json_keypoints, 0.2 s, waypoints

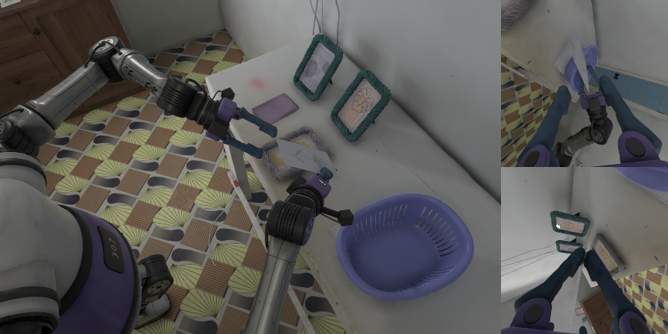R 677 -96 188, 68 54 -50, -60 2 -80, 1. L 581 10 258, 65 -57 -50, 60 -1 80, 49. Camera 414 -456 865, 15 56 -81, 91 -41 -11
{"right": {"points": [595.5, -160.6, 248.4, 683.2, -96.1, 196.7, 670.6, -95.8, 180.0]}, "left": {"points": [502.6, 78.7, 317.8, 601.9, 9.9, 286.0, 560.3, 10.7, 230.4]}}

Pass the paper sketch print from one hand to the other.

{"right": {"points": [595.8, -160.7, 248.0, 683.2, -96.2, 196.0, 671.2, -95.9, 180.1]}, "left": {"points": [518.0, 67.6, 304.8, 613.1, -1.2, 267.5, 579.7, -0.6, 222.9]}}
